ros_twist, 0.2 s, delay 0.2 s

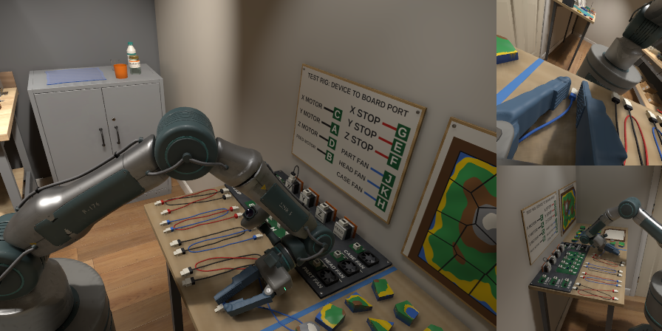R 438 -21 22, -85 -37 -38, -45 88 15, 16. Base. Camera 431 -500 628, 9 87 -49, 100 -8 5

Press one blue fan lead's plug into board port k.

twist: {linear: {x: 0.001, y: -0.003, z: -0.004}, angular: {x: 0.00, y: 0.00, z: 0.00}}
gripper: {position: 0.016}
cmd_vel: {linear: {x: 0.000, y: 0.000}, angular: {z: 0.00}}
